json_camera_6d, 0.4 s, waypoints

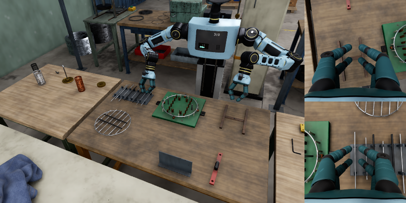R -40 -69 1380, -18 97 14, -91 -22 36, 14, tips 19 -15 131, 19 15 131, -19 15 131, -19 -15 131. L 450 -17 1131, -25 95 19, -82 -31 47, 14, tips 19 15 131, 19 -15 131, -19 -15 131, -19 15 131. Base. Camera 871, -6 -79 -61
{"right": {"position": [-0.040, -0.069, 1.380], "rotation": [-0.383, 0.057, -0.922, -0.906, -0.219, 0.363], "gripper": 0.014, "thumb": [0.019, -0.015, 0.131], "index": [0.019, 0.015, 0.131], "middle": [-0.019, 0.015, 0.131], "ring": [-0.019, -0.015, 0.131]}, "left": {"position": [0.450, -0.017, 1.131], "rotation": [-0.509, 0.039, -0.860, -0.823, -0.314, 0.473], "gripper": 0.014, "thumb": [0.019, 0.015, 0.131], "index": [0.019, -0.015, 0.131], "middle": [-0.019, -0.015, 0.131], "ring": [-0.019, 0.015, 0.131]}, "base": [0.000, 0.000, 0.000]}

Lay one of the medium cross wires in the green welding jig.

{"right": {"position": [-0.038, -0.035, 1.405], "rotation": [-0.381, 0.057, -0.923, -0.907, -0.219, 0.361], "gripper": 0.014, "thumb": [0.019, -0.015, 0.131], "index": [0.019, 0.015, 0.131], "middle": [-0.019, 0.015, 0.131], "ring": [-0.019, -0.015, 0.131]}, "left": {"position": [0.450, -0.017, 1.131], "rotation": [-0.509, 0.039, -0.860, -0.823, -0.314, 0.473], "gripper": 0.014, "thumb": [0.019, 0.016, 0.131], "index": [0.019, -0.015, 0.131], "middle": [-0.019, -0.015, 0.131], "ring": [-0.019, 0.015, 0.131]}, "base": [0.000, 0.000, 0.000]}
